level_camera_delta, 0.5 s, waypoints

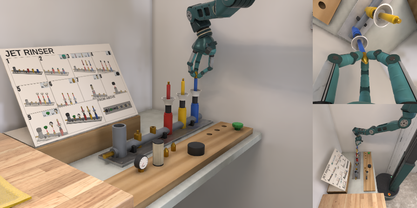R 165 183 1220, -23 96 13, -85 -26 46, 10, tips 0 -14 151, 11 7 151, -12 7 152. Base. Camera 382, 0 25 97, 100 0 0

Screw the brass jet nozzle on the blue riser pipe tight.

R499499499499627500513t500524484i468482472m533481470 B500500500
